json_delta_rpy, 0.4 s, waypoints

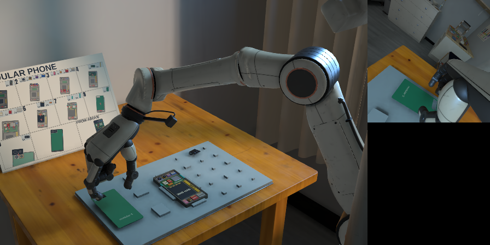R 471 461 821, 0 1 -100, -25 97 1, 40, tips 22 24 169, 21 109 170, 9 62 105, -14 57 94, -30 56 84. Camera -494 671 1511, 82 -35 -45, -39 -92 0

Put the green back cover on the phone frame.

{"arm": {"position": {"x": 0.0, "y": 0.1, "z": -0.1}, "rotation": {"roll": 0.2, "pitch": 0.3, "yaw": -0.2}, "grip": 0.41, "thumb": {"thumb_x": 1.0, "thumb_y": -14.0, "thumb_z": 7.0}, "index": {"index_x": 2.0, "index_y": 17.0, "index_z": 8.0}, "middle": {"middle_x": -1.0, "middle_y": 0.0, "middle_z": 26.0}, "ring": {"ring_x": 0.0, "ring_y": -3.0, "ring_z": 14.0}, "little": {"little_x": 1.0, "little_y": -2.0, "little_z": 5.0}}}
